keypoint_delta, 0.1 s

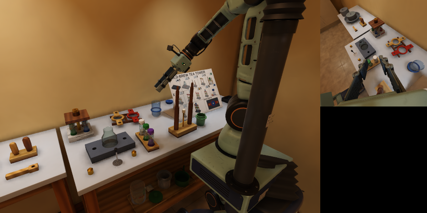R -5 254 835, -67 74 -11, -18 -2 98, 42. Base. Camera 1278, 0 40 92, 100 1 0

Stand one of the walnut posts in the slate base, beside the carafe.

R549479505494500507502501508 B500500500
